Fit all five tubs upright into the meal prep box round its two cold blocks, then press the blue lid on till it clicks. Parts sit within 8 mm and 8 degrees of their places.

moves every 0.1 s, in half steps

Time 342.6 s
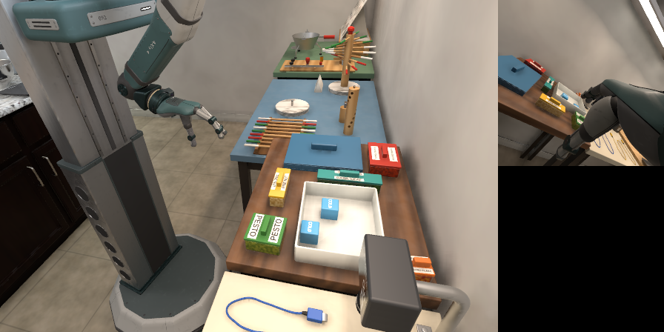C535 R467592415543588481577453457096t515488623i521606624m504606625e477496406

hold
Rm500498500
Ri498500500m500481499
Ri496500500m500456485
Ri495500500m501445462
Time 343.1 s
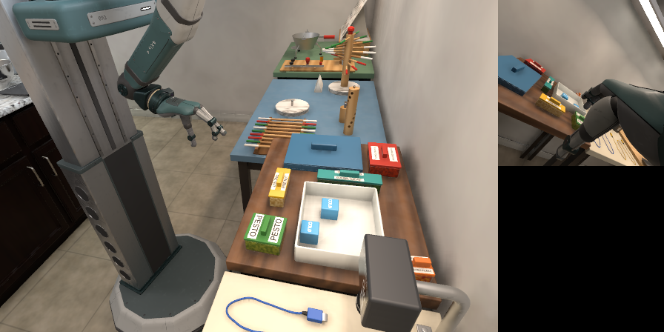C535 R467592415543588481577453457086t515488623i518605624m504573618e477496406

Rm502458456
Ri498500500m502482468
hold
Rm500499494
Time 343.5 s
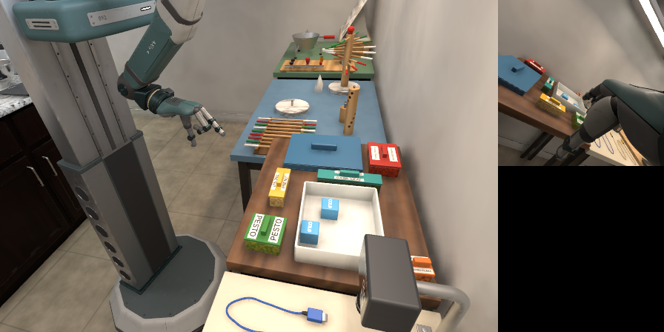C535 R467592415543588481577453457072t515488623i516605624m506544578e477496406

Rm500500496
B505500496
Rm500500498 B518500487
B534499476
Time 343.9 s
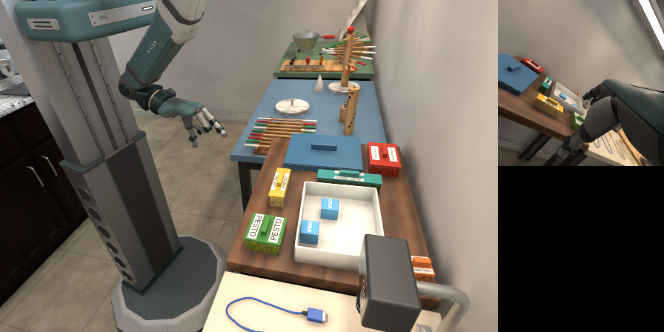C535 R469592412543588480576453455072t515488623i516605624m506544575e479496403

B544499469
B543499469
B533499476
B517500488
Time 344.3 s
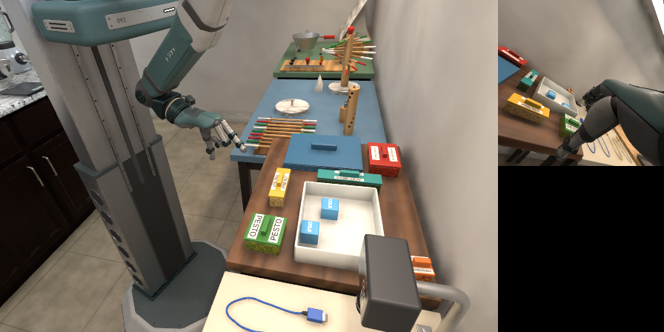C535 R481593396540589477572454449072t515488623i516605624m506544574e489496386

hold
hold
hold
hold
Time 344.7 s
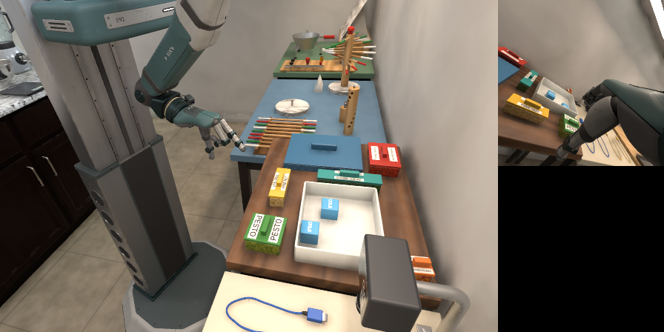C535 R481592396541588477572453449072t515488623i516605624m506544574e490496386

hold
hold
hold
R528498504504492511500t500509501i499491501
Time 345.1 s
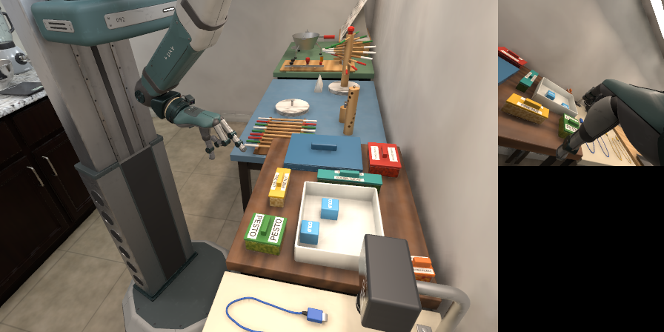C535 R481592397540589478573454449072t515488623i516605624m506544574e490496386

R558498507508484522500t500512501i499489501
R585498511511478531500t500513501i500486501
R601496517513474538500t500512500i500487500
R608494521513472543500t500513500i500487500
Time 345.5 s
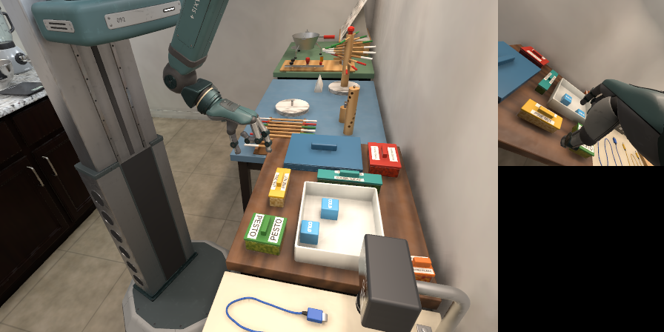C535 R500592399520598491589478461046t515504624i515587625m506544574e495471395

R604494520510472543500t500508500i500495500
R579494516507478533500t500510500i500491500m500500499
R551496512503486522500t500503500i500496500m501500500
R524500508501492511500t500499500i500499500m500500501
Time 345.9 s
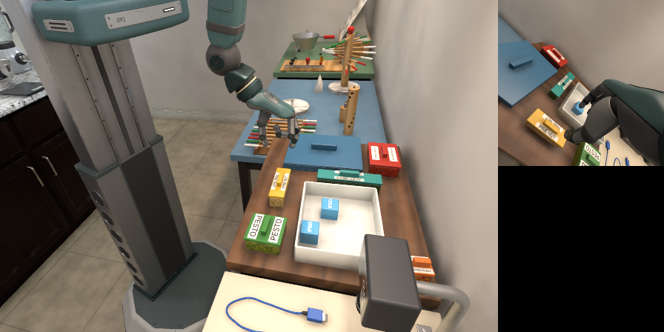C535 R514592402500600495596499473033t515513624i515579625m506544574e494452405

R508500503t500514498i501486498m500500499
Rt500502500i500501500m499500500
Rt501509499i501492499m500500499
Rt500494501i500507501m500500501
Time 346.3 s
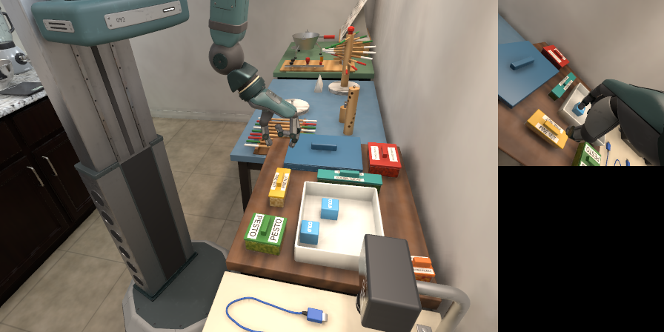C535 R515592403499600495597500474024t516520624i516573625m506544574e494451406

hold
hold
Rt500498500
hold
R500498500e497498500
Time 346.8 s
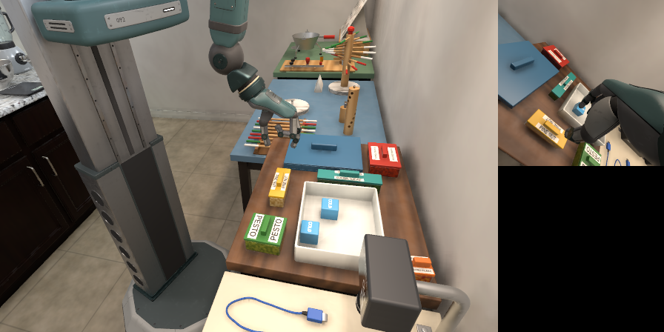C535 R515592403499600496597500474032t515515625i515579626m506544574e494451406

Re493496502
Re490498503
Re486496505
Re484496505
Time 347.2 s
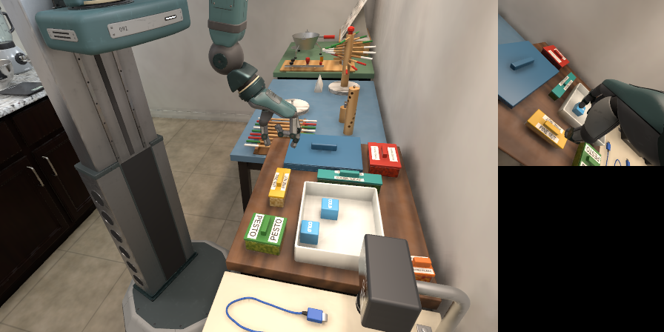C535 R515592403499600496597500474032t515515625i515579626m506544574e492451407

Re481496505
Re479496507
Re477498507
Re475498509
